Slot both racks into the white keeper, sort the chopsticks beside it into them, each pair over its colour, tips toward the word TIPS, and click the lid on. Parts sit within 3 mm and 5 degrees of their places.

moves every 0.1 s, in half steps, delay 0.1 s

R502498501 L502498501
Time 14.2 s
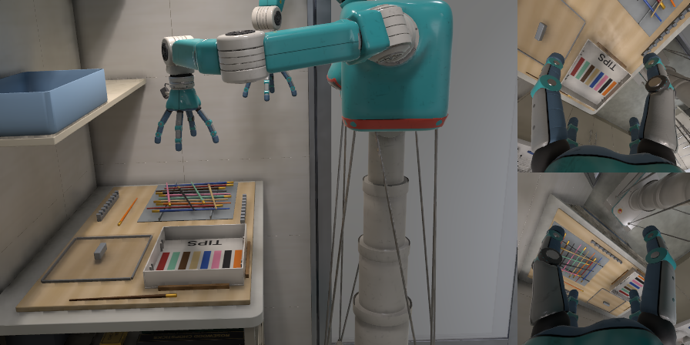C517 R508565653500600500487500401126t500427623i572500623m500572623r428500623e536456692 L455579577500600500512500599126t500573623i573500623m500427623r427500623e495525517

B500500503
B499500509
R503496499 L503496499 B497500520
B496500530
R506496496 L506496496 B495501538
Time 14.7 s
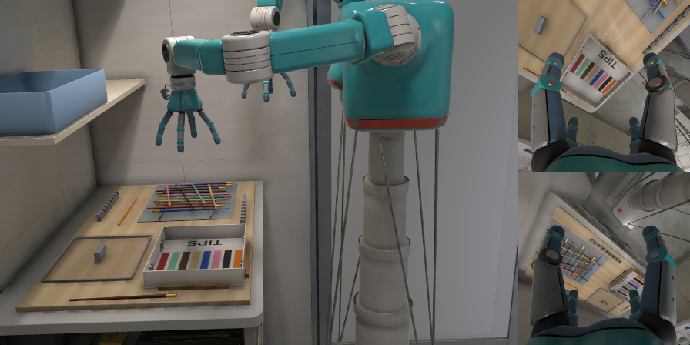C517 R507565651500600500491500400126t500427623i572500623m500572623r428500623e534456691 L457579573501600499509501600126t500573623i573500623m500427623r427500623e498525515

R501498498 B494503547
B493504555
L499498497 B493505564
R501498498 B492507570
B491509576
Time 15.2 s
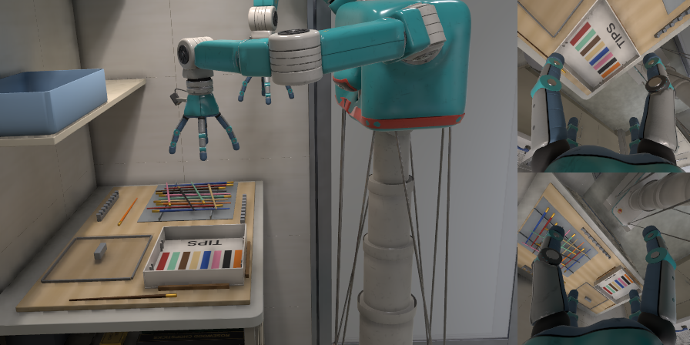C517 R505565636500600500511500401126t500427623i572500623m500572623r428500623e523456680 L472579549501600500488500599126t500573623i573500623m500427623r427500623e525525500

L502498501 B490511584
B490513590
R501498498 B490515594
B491517598
B492520600
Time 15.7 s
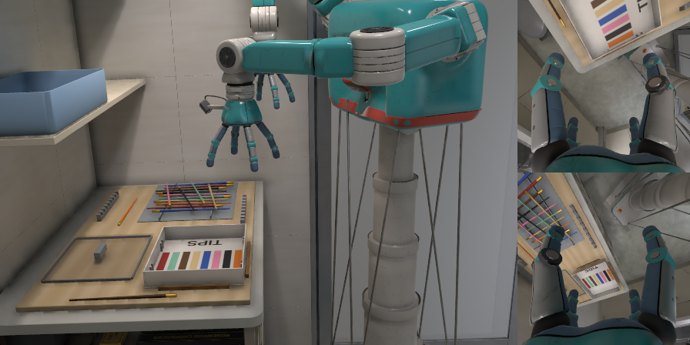C517 R506565618500600500535500406126t500427623i572500623m500572623r428500623e514456667 L495579527501600500465500594126t500573623i573500623m500427623r427500623e554525492

L501498498 B493522599
B494524597
B495526592
B496529585
B496531574
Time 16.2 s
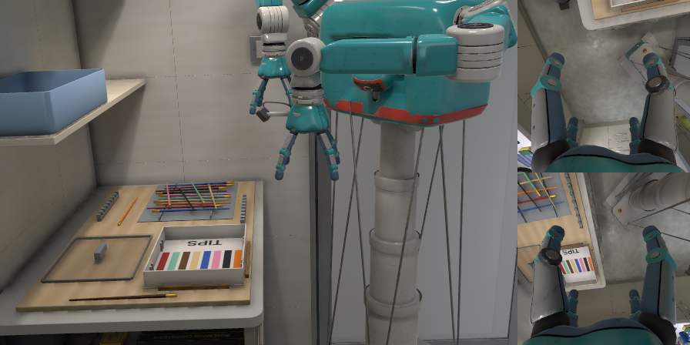C517 R512565597500600500561500420126t500427623i572500623m500572623r428500623e505456646 L529579505501600500439500579126t500573623i573500623m500427623r427500623e595525490

B496533562
B497535556
L499498502 B498537548
B498539533
L496498500 B499540519
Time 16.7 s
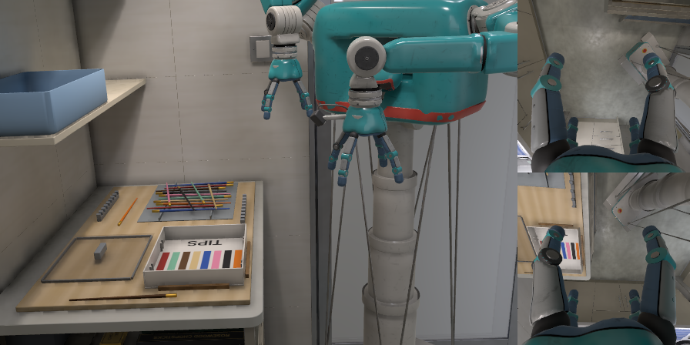C517 R518565582500600500575500434126t500427623i572500623m500572623r428500623e501456627 L552580496500600500425500566126t500573623i573500623m500427623r427500623e624525496

R499496506 B499541513
B503542506
B512543512
B523543518
B532543528
